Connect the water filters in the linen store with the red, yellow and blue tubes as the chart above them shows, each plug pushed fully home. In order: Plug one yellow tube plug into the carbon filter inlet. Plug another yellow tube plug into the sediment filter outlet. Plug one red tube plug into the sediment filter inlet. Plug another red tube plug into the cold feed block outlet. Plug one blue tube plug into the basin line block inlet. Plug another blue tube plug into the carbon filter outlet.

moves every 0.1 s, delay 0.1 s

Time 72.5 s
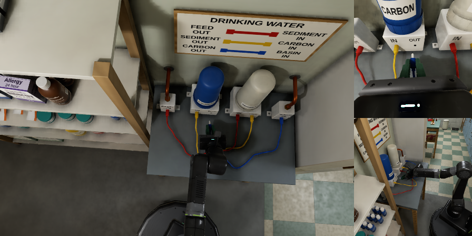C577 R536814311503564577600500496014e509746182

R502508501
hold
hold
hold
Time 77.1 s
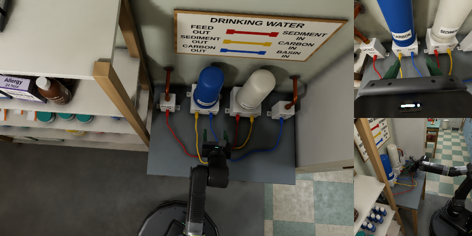C577 R537786300506561579600500493070e508744165

hold
hold
hold
hold
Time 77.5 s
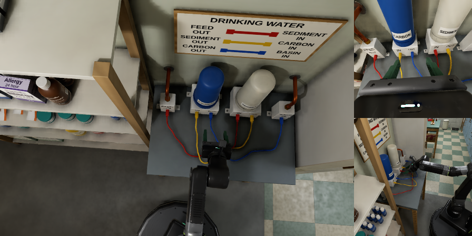C577 R537786300506561579600500493070e508744165

hold
hold
hold
hold
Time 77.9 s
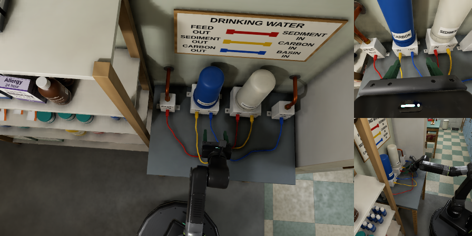C577 R537786300506561579600500493070e508744165

done
